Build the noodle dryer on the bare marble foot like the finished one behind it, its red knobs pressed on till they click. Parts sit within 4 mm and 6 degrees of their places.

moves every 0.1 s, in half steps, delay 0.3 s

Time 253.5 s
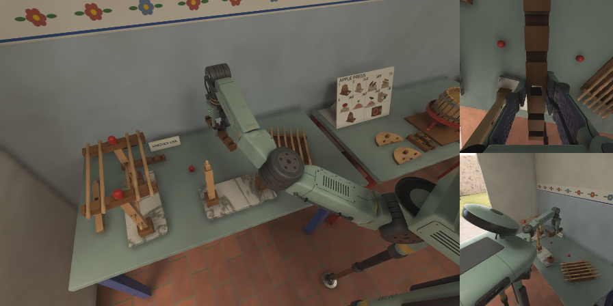C550 R486647402500600500586500552027e530611326

R485446406499516498500
R482456401499516498500
R483470398500514500500
R483484398500512500500
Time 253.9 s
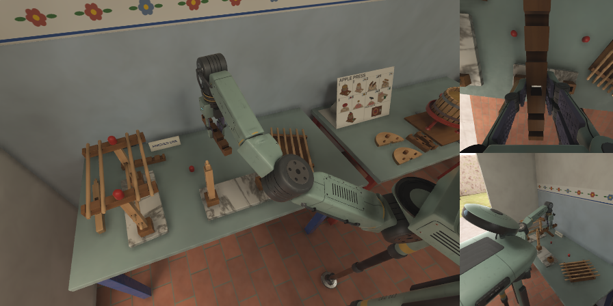C550 R483633384499600500590501543027e530605313

R487500414
R489512436
R494510467
R498504488
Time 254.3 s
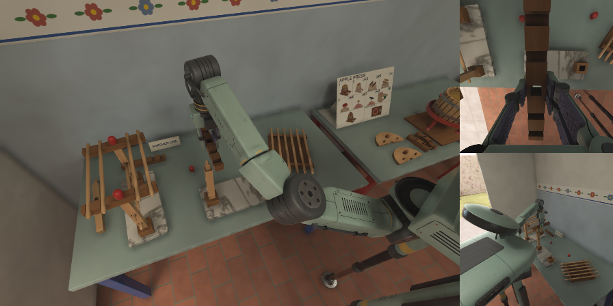C550 R478627362499600501594500534027e531604296

hold
hold
hold
R499504503
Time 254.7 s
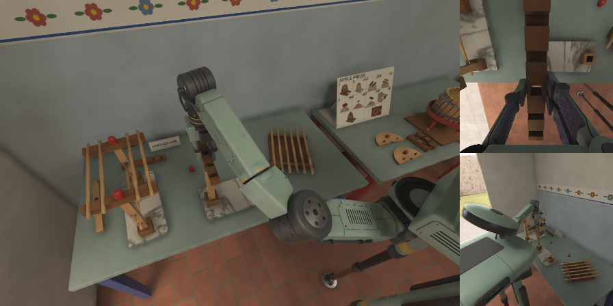C550 R477629356500600500594500533027e532604293

R499510503
R499512503
R500510500
R500510500
R500512500
